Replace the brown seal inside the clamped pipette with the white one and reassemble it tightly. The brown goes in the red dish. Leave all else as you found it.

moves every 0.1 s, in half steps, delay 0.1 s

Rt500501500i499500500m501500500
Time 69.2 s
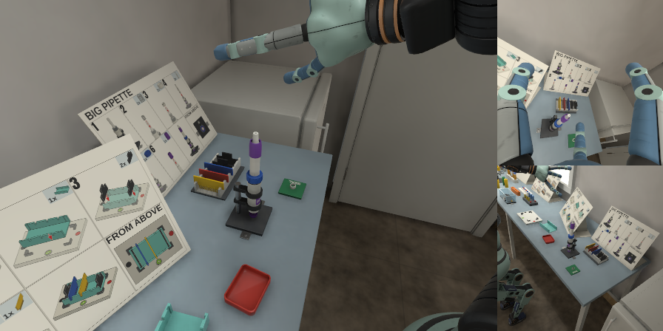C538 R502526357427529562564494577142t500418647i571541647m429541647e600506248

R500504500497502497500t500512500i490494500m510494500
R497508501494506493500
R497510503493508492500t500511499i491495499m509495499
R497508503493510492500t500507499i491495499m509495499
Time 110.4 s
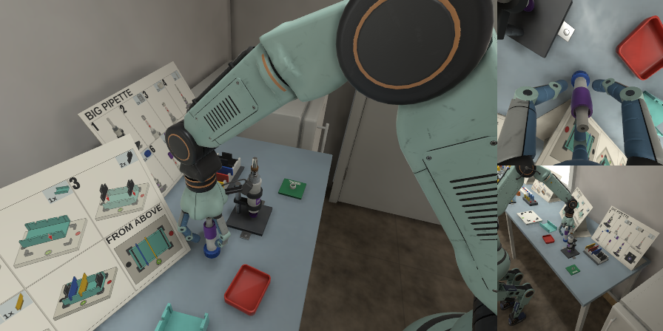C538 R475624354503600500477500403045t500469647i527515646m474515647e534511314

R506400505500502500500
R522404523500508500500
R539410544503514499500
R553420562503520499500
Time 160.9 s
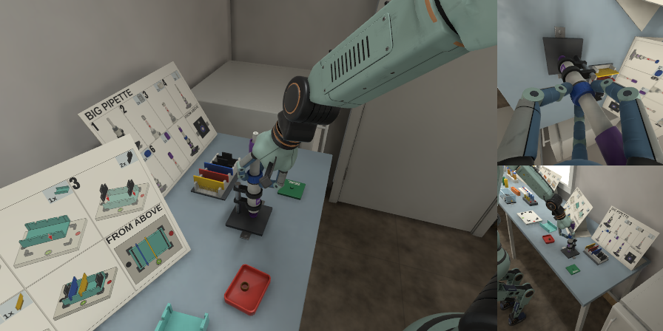C538 R501608380469589533439455565032t500479646i524513647m478511646e558498301

R492500498501550498500
R491500500501550498500
R491500500501550498500
R490500502501558498500m522492490
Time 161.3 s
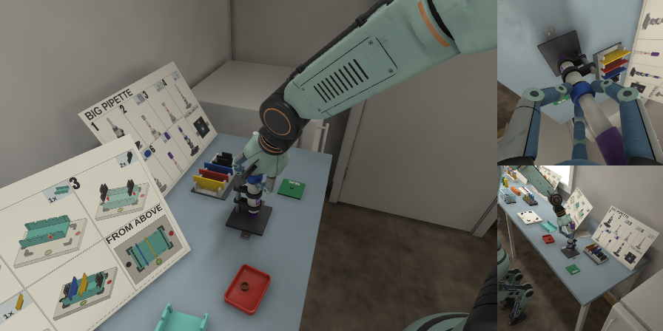C538 R500608379485589543471455584033t500479646i523514647m478511646e556499302

R489500504501578498500
R487500505502598501500
R486500507503608499500
R487500509501612498500
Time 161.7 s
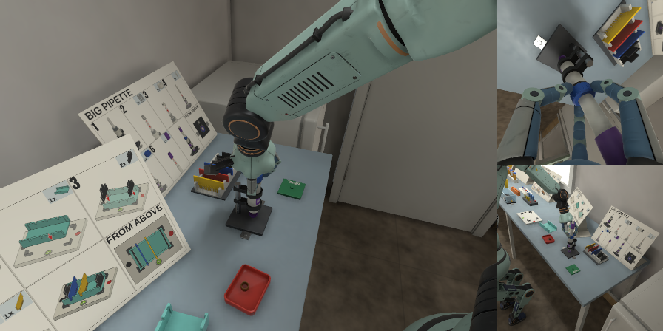C538 R499608379513589543526455585033t500479646i523514647m478511646e545504308

R489500510501612498500
R491500511501610498500
R493500515500612500500i477488489m523493490
R496500514500604500500
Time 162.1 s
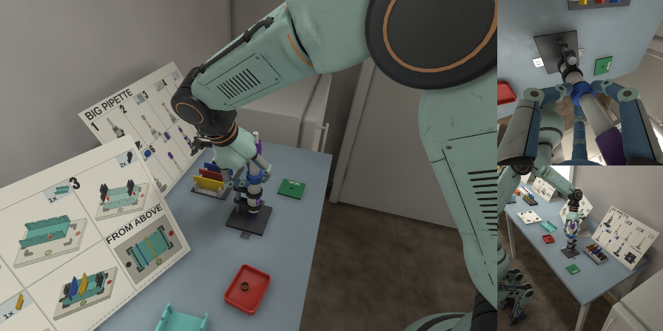C538 R498608380541589518581455537033t500479646i523514647m478511646e532515321

R498500510499582497500
R500500509499560497500
R499500506500532500500
hold
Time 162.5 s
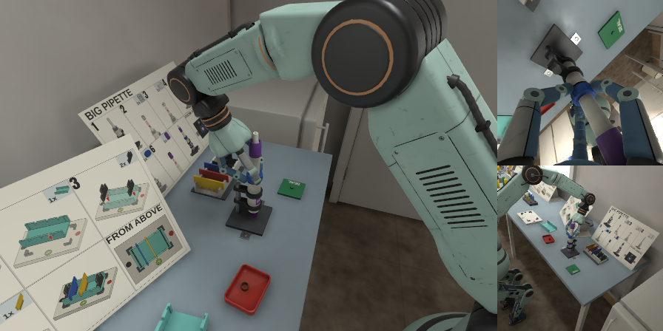C538 R498608381545589493588455488033t500479646i524514647m478512646e529522329

R501498503
hold
Rt500510496i483492493m516494494
R501498503501496498500t500503499i495498499m505498499
R502500501501490498500t500499500i501501500m499501500
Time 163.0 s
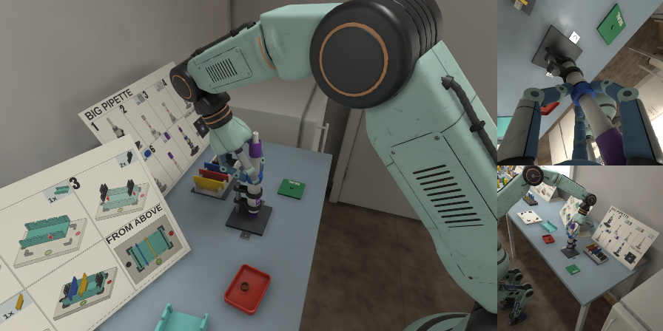C538 R498608381545589493588455487033t500479646i524514647m478512647e529522329

R501500498498472499500t500497500i503502500m498502500
R502502496498446499500t500494500i504502500m496503500
R503502495500420500500t500487499i509504499m492506499
R503498493502398501500t500489500i505502499m492507499
